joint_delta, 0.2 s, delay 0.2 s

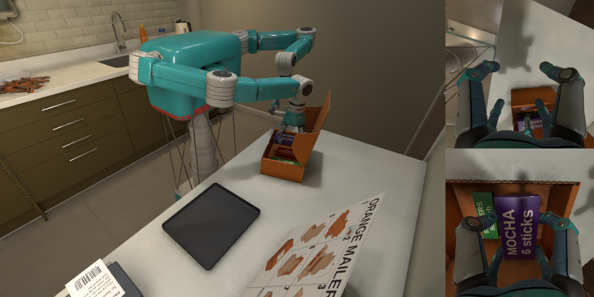R joints 89 10 -79 59 89 -83 2, 493 41 885, -1 0 -100, 43 90 0, 80, tips 0 -49 123, 43 0 123, 0 45 123, -46 0 123. L joints 81 57 -76 125 -97 85 148, 383 184 925, 11 4 -99, 45 89 9, 86, tips 0 49 123, 50 0 123, 0 -50 123, -49 0 123. Torso joints 425. Base. Camera 795 -690 1377, -55 60 -58, 75 66 -3

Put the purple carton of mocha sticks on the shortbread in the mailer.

R461475483467472533486485t500506500i491500499m500489499r512500499 L500500500500500500500499t500500500i500500500m500501500r499500500 B500500500
